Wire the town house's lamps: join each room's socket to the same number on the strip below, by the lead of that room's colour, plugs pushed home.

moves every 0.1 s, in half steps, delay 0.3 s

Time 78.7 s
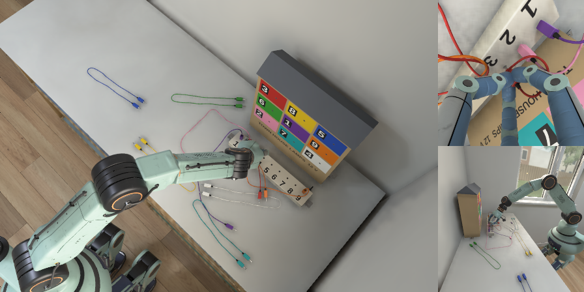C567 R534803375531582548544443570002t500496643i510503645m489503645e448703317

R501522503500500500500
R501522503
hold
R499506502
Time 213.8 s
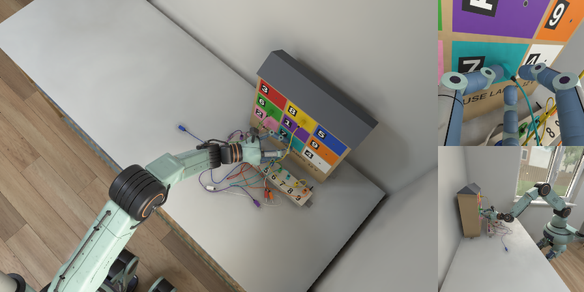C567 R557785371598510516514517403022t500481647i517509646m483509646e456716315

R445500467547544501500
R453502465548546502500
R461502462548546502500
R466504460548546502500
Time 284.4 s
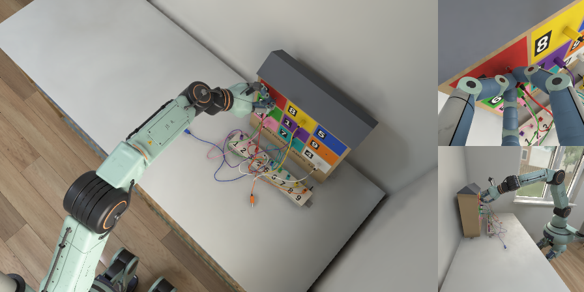C567 R539745391582551527493556418000t500500642i511504645m490505645e440694304

R516508513
R504508502i480489485m524490484
R496508494i479490486
R496506494
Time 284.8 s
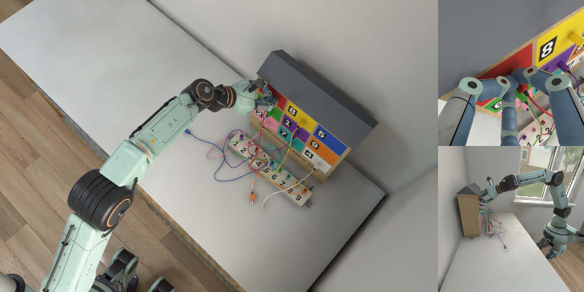C567 R541744393582550527493556418000t500502640i509504644m489502644e441696306

Ri479492486
hold
Rt500489506i502506502m503503502
Rt500481506i505507502m495507502
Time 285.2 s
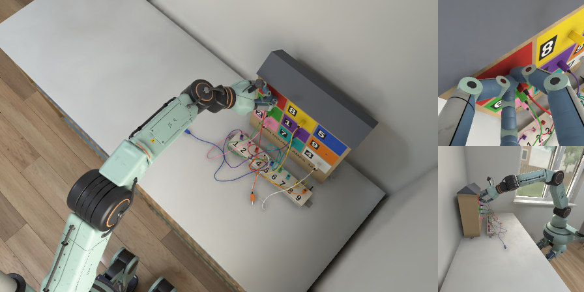C567 R541744393582550528493556418000t500501641i510501644m490501645e441695305

R500504496t500480505i507508502m494507501
R498504495t500486503i505507501m495507500
R496500495t500490502m496505500
R494498495501500498500t500492502i501501500m498502500
R496500491510494489500t500493502
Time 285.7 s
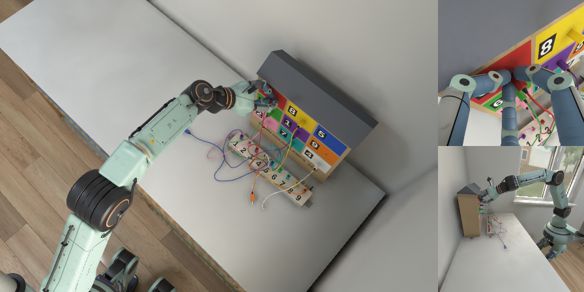C567 R540745392582550528493556418011t500489644i514506646m487506646e441695305

R495502488519488480500t500494502
R493504487522486480500t500497501
R493506487523484480500t500502500
R494506490524484479500
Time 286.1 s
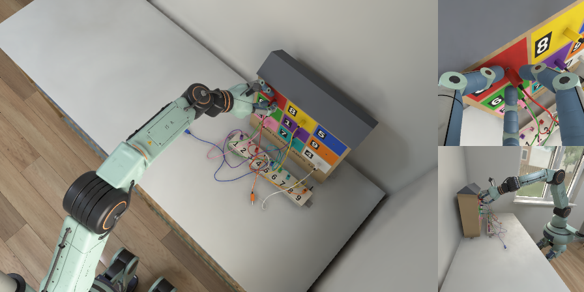C567 R539745391583547531497559419023t500481646i517510646m483510646e439693302

R494506490523482476500
R494504490523482476500
R492504494523484480500t500501500
R495502497514490489500
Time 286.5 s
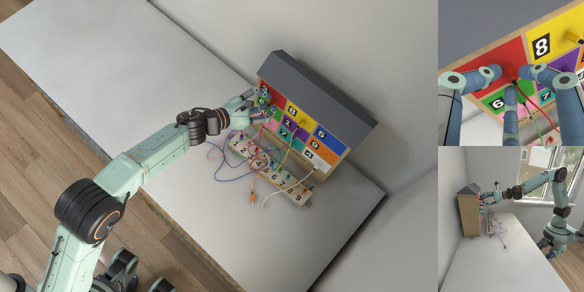C567 R538746388585527546515571431023t500479647i517509646m483510646e438689297

R497500501505496496500
R499498502501498498500
hold
hold
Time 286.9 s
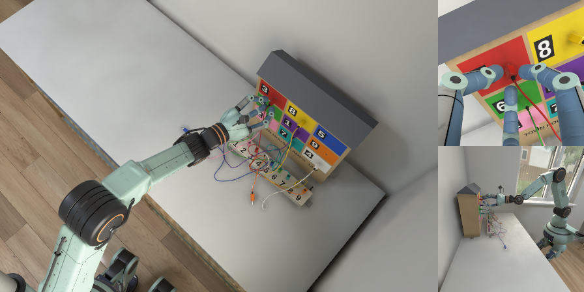C567 R537746387582508557532577444022t500481647i517509646m483510646e440689297

R501502498t500505500i496498500m504498500
R502502496
Rt500505500i496498500
Rt500505500i496498500m504498500
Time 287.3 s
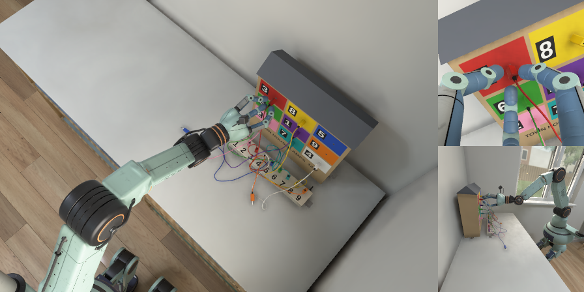C567 R537746387581507558533577445022t500481647i517509646m483510646e440689297

Rt500505500i496498500m504498500
Rt500505500i496498500m504498500
Rt500505500i496498500m504497500
R502500501t500505500i496498500m504497500
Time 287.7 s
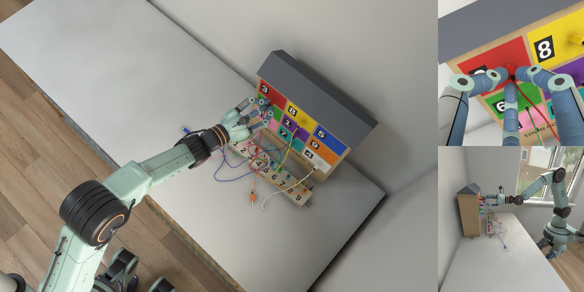C567 R537746386581507558533577445011t500488647i512507647m488507646e440689297

R506498505t500505500i496497500m500499500
R510496512t500506500i495497500
R514498516t500503499i498499499m502499499
R518500518t500506496i491495494m510494495
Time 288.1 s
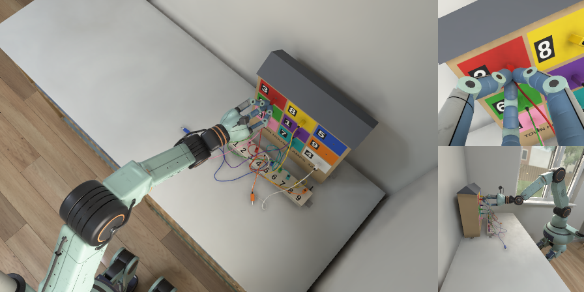C567 R537746387581507558533577445002t500493647i509505647m491505647e440689297

R520502519t500505496i490494494m510492496
R519502516
R514502512
hold
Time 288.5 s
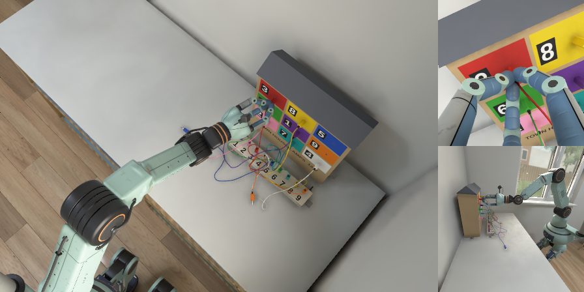C567 R538746388581507558533577445000t500497646i509504647m491507646e441690298

hold
R511500505t500502499i491498496m507494497
R505500498t500495500i497501497m501497498
R499500493t500486501i504506499m494502500
R494500490t500484501i507507499m492504500
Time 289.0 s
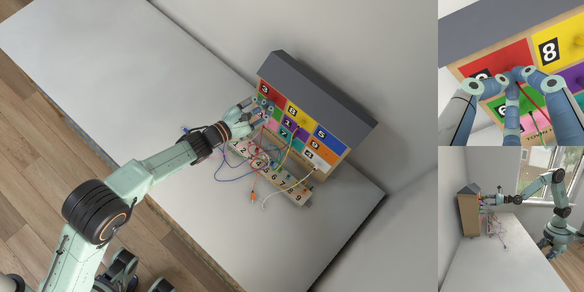C567 R538746389581508558532577445000t500498645i510503647m492507646e441691298

R493500492t500487501i508508500m491505500
Rt500494501i505504501m495503501
Rm498501500
R500502500
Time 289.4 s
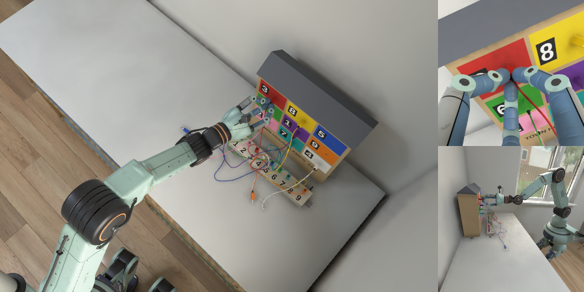C567 R538746387581507558533577445011t500487646i511506646m488507646e441690297

Ri500499500
hold
R496500495t500496500i503501500m496502500
R472498477498502504500i503502500
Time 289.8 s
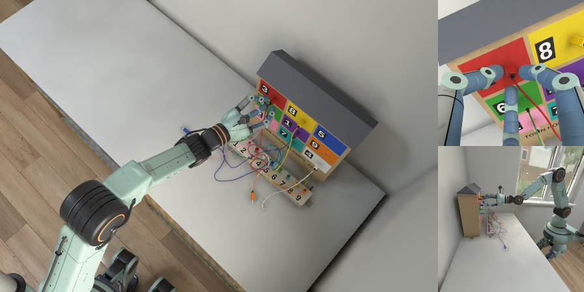C567 R537746387581507558533577445023t500481647i517510647m483510647e441689297

R447496455495506509500
R433494437496516516500
R432500427497526523500
R442506424496530529500
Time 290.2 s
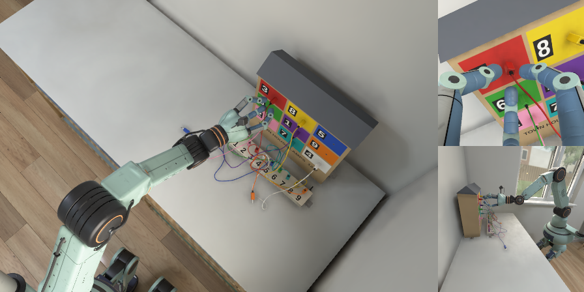C567 R535746385581508558532577444027t500478647i518510647m481511646e439688295

R459512423498530535500
R471518425500530540500
R478524428501530543500
R486532435503528542500
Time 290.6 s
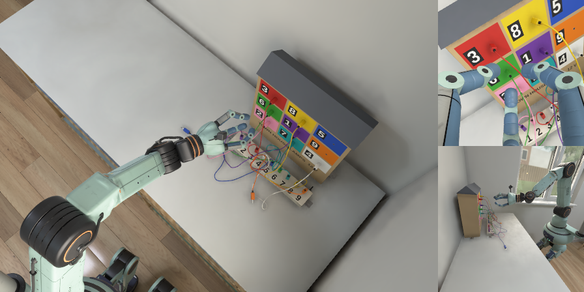C567 R521746369587523544510579439030t500477647i520511647m480512646e427678284

R495540439505530543500
R504546448505532543500
R509554455506534541500
R515558461503536542500
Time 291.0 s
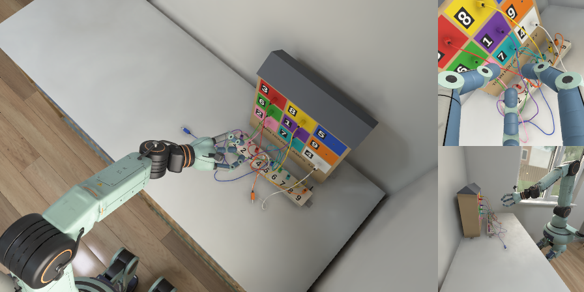C567 R515752353584548526474577442030t500477647i520512647m480512646e421674276

R519562467501538543500
R523564473501538543500
R523566476503538547500
R526568480508534547500
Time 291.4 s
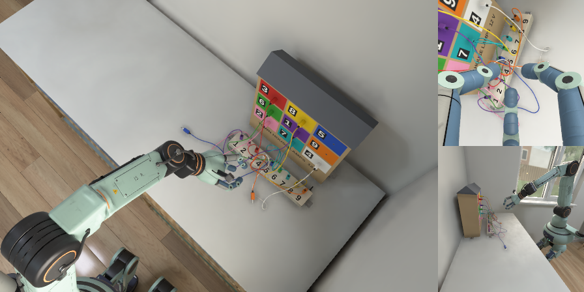C567 R517763342569572508438565456030t500477647i520512647m480512646e425676278

R530574481512530547500
R534580486518526548500
R538586492521524542500
R531576505515514528500
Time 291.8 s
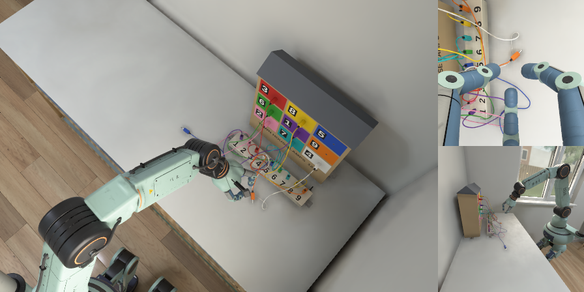C567 R522778336542591495411540479030t500477647i520512647m480512646e437683287

R524562514510506516500
R512536513
R504512505502502501500
hold
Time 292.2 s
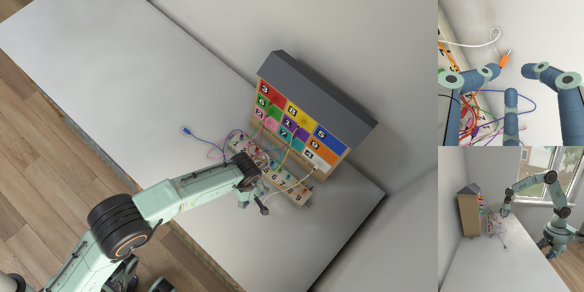C567 R528796335513599502401513498030t500477647i520512647m480512646e454695291

hold
R502524505504498502500t500502500i499499500
R505546512504496505500t500506498i494496497m506497498
R506552510t500501500i499499500m501500500
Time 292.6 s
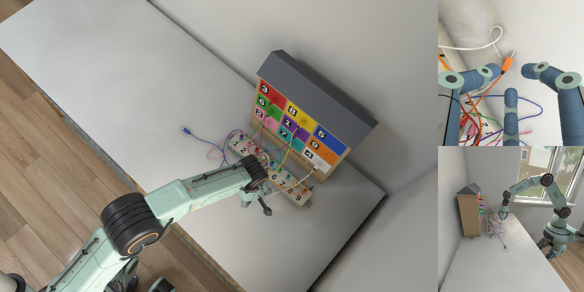C567 R530801336510599504400510499030t500477647i520512647m480512646e458698293

R503544508m501499500
R500530504t500498501
R499520502
hold
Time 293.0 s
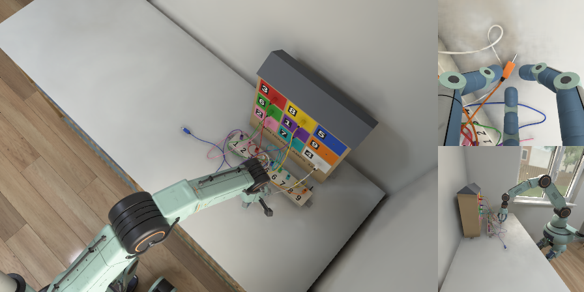C567 R531809338508600506400508498023t500480646i516509645m483510646e461702295

hold
hold
R500502500t500506500i495498500m503498501
R501504503
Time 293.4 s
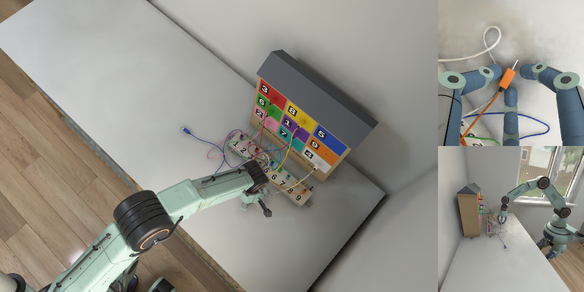C567 R531813339508600506400508498027t500478647i518510647m482511646e462704296

Rt500506500i496498500m504498500
Rt500506500i496497500m505497500
R500502500t500502499i496497500m505497499
Rt500503498i497498498m503498498
Rt500506496i493496496m508495495
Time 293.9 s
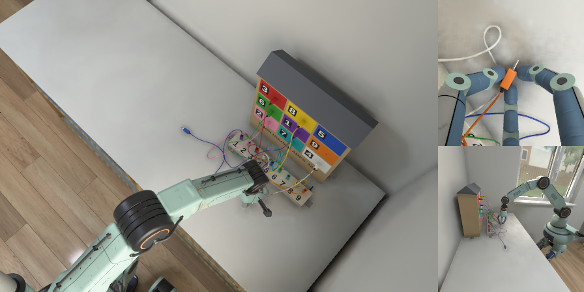C567 R531813339508600506400508498018t500484647i514509647m484509647e463705296

R500502500t500511495i490494494m511493494
R499498493t500511495i490493494m510493494
R500494482i492493495
R499494466i494492496m505496497
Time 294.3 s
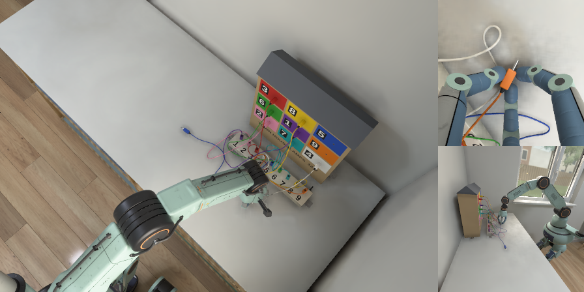C567 R531814339508600506400508498014t500485647i512508646m487508646e463705296

R498494452i494491496m503497498
R497496440
R498500434
R498502438i495490495m502497499
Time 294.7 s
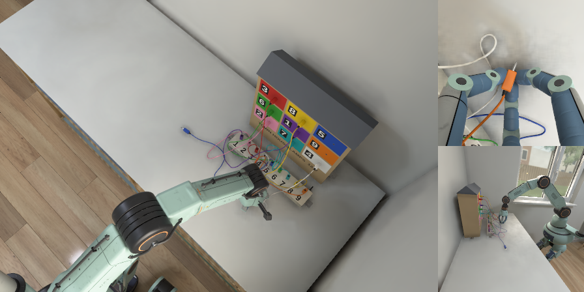C567 R530813335508600506400508498007t500487646i509508645m492505644e462703294

R497504445
R499506459
R500506473
R500504487
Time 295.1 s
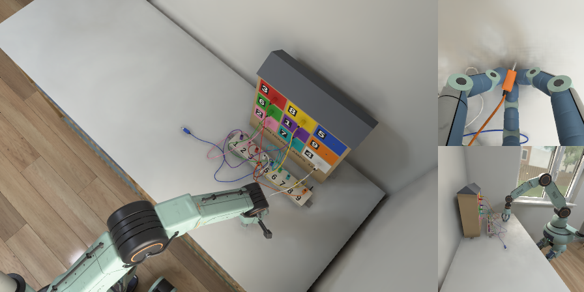C567 R530812321508599506400508498007t500487646i509508645m492505644e461698288

Ri495489495m502497498
hold
hold
R500506500t500504498i497495498m501499499
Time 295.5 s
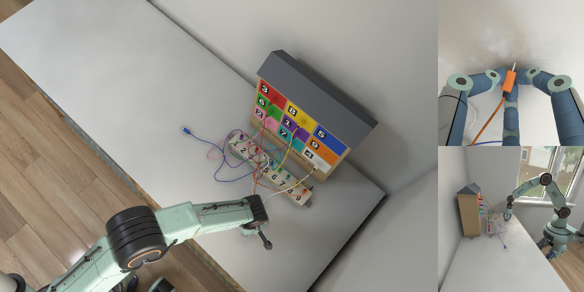C567 R530813315508599506400508498007t500487646i509507644m491505644e461697286

R500510500t500501500i499500500m500500501
Rt500498500i502501500m498501500
Rt500496500i504502501m497502500
Rt500492500i509503501m493504500
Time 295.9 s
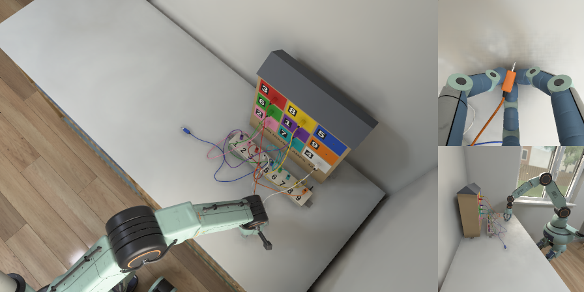C567 R530813315508599506400508498008t500487646i509507644m491505644e461697286

Rt500491500i512504502m490506501
Rt500492500i514505503m490506502
Rt500497500i514505503m491506502
R500494500t500500501i513505503m493505502
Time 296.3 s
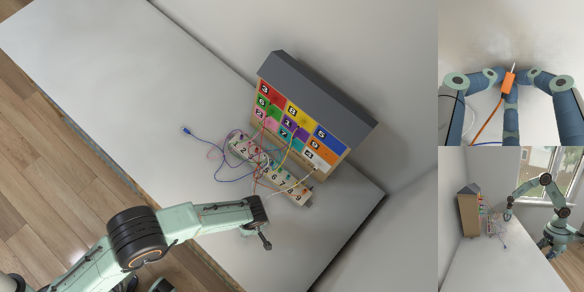C567 R530814315508599506400508498014t500483646i510509644m488507644e461697286

R500484500i512505504
R500464500i507503503m500500501
R499452502t500501500i496499501m503498500
R500466500i493497499m504497500
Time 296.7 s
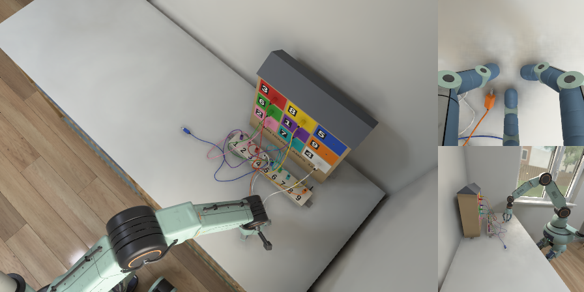C567 R530813315508600506400508498034t500476646i521512645m478513646e461697286

R500488500i493497499
Ri496498499
hold
hold
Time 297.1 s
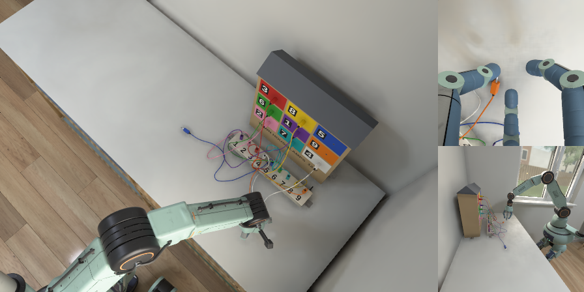C567 R529806315508599506400508498035t500477647i524514648m478513647e458694284

hold
hold
hold
hold
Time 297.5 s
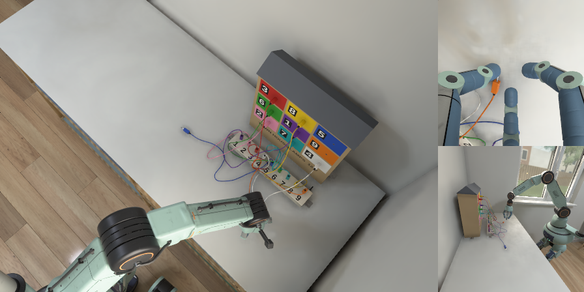C567 R530806315508600506400508498031t500477647i521512647m480512647e458693284

hold
hold
hold
hold
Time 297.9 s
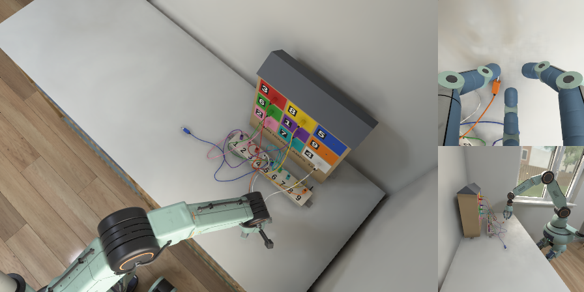C567 R530806315508600506400508498031t500477647i521512647m480512647e458693284

hold
hold
hold
R495482515499504497500t500502499i498499499m502499499
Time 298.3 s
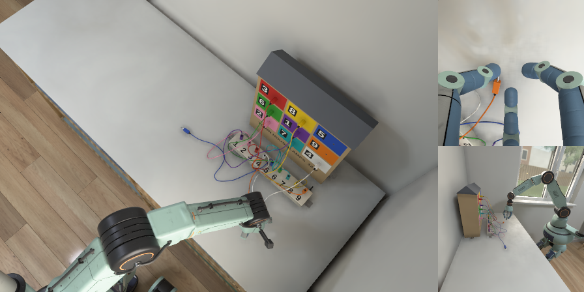C567 R530806315508600506400508498031t500477647i521512647m480512647e458693284

R489468530496512494500t500505498i493496497m507496497
R486474536490524488500t500503499i497498499m503498499
R489488530486534484500t500505498i494497497m506496497
R491496527487536482500t500507497i491495496m509495496
